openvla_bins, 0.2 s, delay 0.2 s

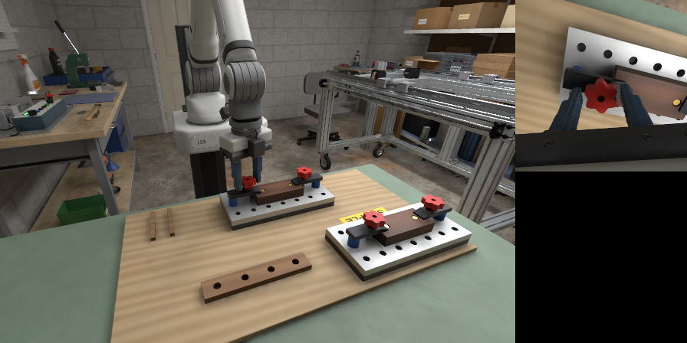R -24 22 615, 1 88 47, 77 -31 56, 46. Base. Camera 404, -1 -88 -47

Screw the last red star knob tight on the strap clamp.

128 128 128 127 49 87 106 128 128 128
